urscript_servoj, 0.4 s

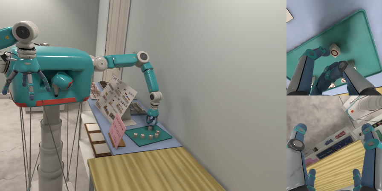R joints 92 52 -50 93 104 -115 -24, 442 -197 442, 0 0 -100, 0 100 0, 126, tips 0 -73 123, 72 0 123, 0 72 123, -72 0 123. L joints 19 102 -66 98 -81 42 105, 255 618 53, 0 0 -100, -25 97 0, 0, tips 0 -24 79, 20 0 123, 0 5 96, -20 0 124. Torso joints 537. Base. Camera 1288 -327 759, -73 59 -34, 58 80 15
servoj([1.6008, 0.9042, -0.8681, 1.6291, 1.8083, -2.0152, -0.4203]) # right
rq_move(0) # right
set_thumb([0.000, -0.073, 0.123]) # right
set_index([0.072, 0.000, 0.123]) # right
set_middle([0.000, 0.072, 0.123]) # right
set_ring([-0.072, 0.000, 0.123]) # right
servoj([0.3333, 1.7734, -1.1510, 1.7103, -1.4187, 0.7279, 1.8373]) # left
rq_move(255) # left
set_thumb([0.000, -0.024, 0.079]) # left
set_index([0.020, 0.000, 0.123]) # left
set_middle([0.000, 0.005, 0.096]) # left
set_ring([-0.020, 0.000, 0.124]) # left
set_torso([0.537])
set_base([0.000, 0.000, 0.0000])

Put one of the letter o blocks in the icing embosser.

servoj([0.3297, 1.7668, -1.1539, 1.7039, -1.4213, 0.7220, 1.8448]) # left
set_thumb([0.000, -0.024, 0.084]) # left
set_middle([0.000, 0.012, 0.085]) # left
set_base([0.000, 0.000, 0.0004])
